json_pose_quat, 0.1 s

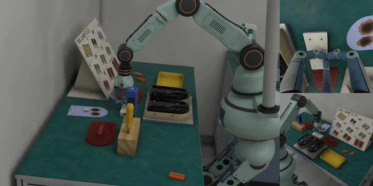R 533 59 42, 0 0 -100, 85 -52 0, 3, tips 0 -9 132, 8 5 132, -9 5 132. Base. Camera 321 1789 871, 7 -91 -40, -99 -10 6
{"arm": {"position": [0.533, 0.059, 0.042], "rotation": [0.000, 0.871, 0.490, -0.001], "gripper": 0.003, "thumb": [0.000, -0.009, 0.132], "index": [0.008, 0.005, 0.132], "middle": [-0.009, 0.005, 0.132]}, "base": [0.000, 0.000, 0.000]}

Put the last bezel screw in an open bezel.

{"arm": {"position": [0.533, 0.057, 0.036], "rotation": [0.000, 0.864, 0.504, -0.001], "gripper": 0.000, "thumb": [0.000, -0.007, 0.131], "index": [0.006, 0.004, 0.131], "middle": [-0.006, 0.003, 0.130]}}
